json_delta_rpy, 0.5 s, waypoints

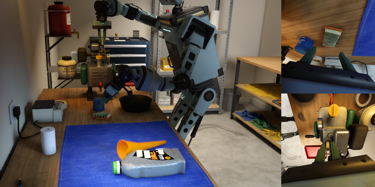R 567 6 1139, 0 -1 -100, 98 20 0, 19. L 591 421 858, 50 -26 -82, 45 89 0, 75. Base. Camera 685 1890 1353, -19 -94 -29, -98 19 2

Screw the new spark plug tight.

{"right": {"position": {"x": -0.2, "y": 0.4, "z": -0.1}, "rotation": {"roll": 0.0, "pitch": -0.1, "yaw": 54.2}}, "left": {"position": {"x": 0.0, "y": 0.0, "z": -0.2}}, "base": {"forward": 0.0, "left": 0.2, "turn_left": 0.0}}
